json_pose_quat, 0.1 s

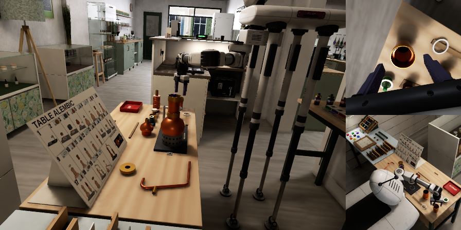R 584 -36 127, 1 0 -100, -63 78 0, 80. Base. Camera 566 1442 511, 4 -94 -35, -100 -6 6
{"arm": {"position": [0.584, -0.036, 0.127], "rotation": [0.003, -0.335, 0.942, -0.001], "gripper": 0.080}, "base": [0.000, 0.000, 0.000]}

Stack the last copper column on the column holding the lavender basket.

{"arm": {"position": [0.585, -0.035, 0.114]}}
